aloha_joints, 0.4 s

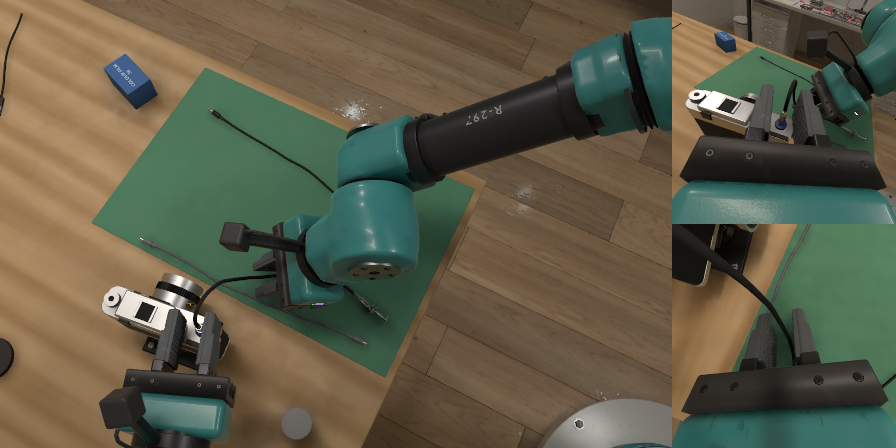R joints -2 63 67 154 -16 -9, 848 -68 33, 57 19 -80, 43 -90 10, 21. L joints 0 77 27 70 70 77, 883 31 135, 24 -97 -7, -97 -24 -1, 24. Camera 711 102 712, 12 -36 -93, -95 -32 0
[-0.002, 1.349, 0.472, 1.217, 1.230, 1.337, 0.26, -0.040, 1.103, 1.176, 2.686, -0.278, -0.151, 0.22]

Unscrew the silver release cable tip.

[-0.003, 1.358, 0.453, 1.211, 1.240, 1.350, 0.26, -0.041, 1.106, 1.173, 2.685, -0.279, -0.149, 0.00]
